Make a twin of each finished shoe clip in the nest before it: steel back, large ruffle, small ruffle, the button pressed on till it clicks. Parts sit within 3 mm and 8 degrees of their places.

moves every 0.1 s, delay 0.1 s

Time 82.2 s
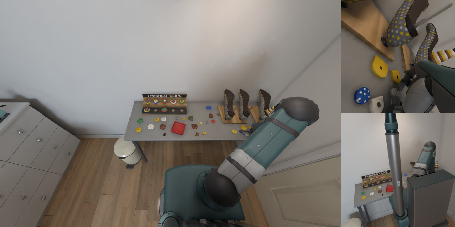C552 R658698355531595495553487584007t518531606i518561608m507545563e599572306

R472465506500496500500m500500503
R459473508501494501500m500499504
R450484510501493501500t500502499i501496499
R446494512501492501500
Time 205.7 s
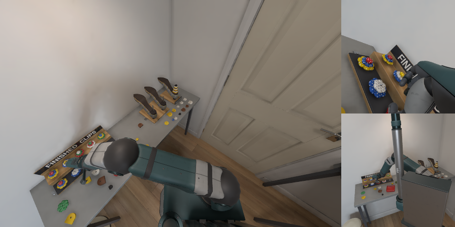C552 R365686295471595509406470517025t516518607i516575607m507543574e467580277

R547499533499507496500
R548500534498508495500
R547500533498508495500
R547500533497509494500
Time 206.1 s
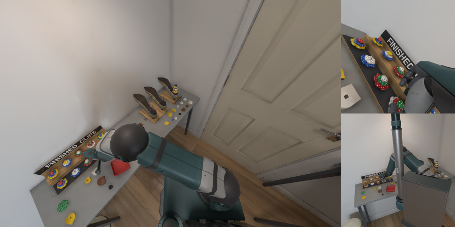C552 R384686308477597509407476528025t516518607i516575607m507543574e474571282

R548500534497509494500
R548500534497509494500
R548500534497510495500
R547500534497510495500
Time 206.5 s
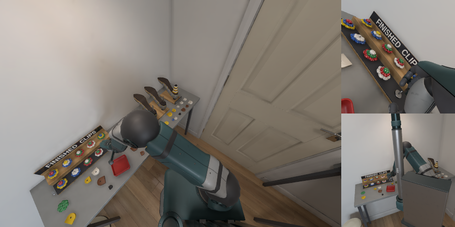C552 R404686321486599507410484541025t516518607i516575607m507543574e482564289

R547500534497510495500
R548501534497511495500
R548503534497511496500
R545506532498510497500
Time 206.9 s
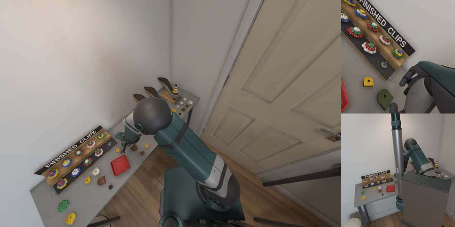C552 R423686334492600505417491555025t516518607i516575607m507543574e489560295

R541511529499509498500
R532514523500508499500
R521515515500505500500
R511512508
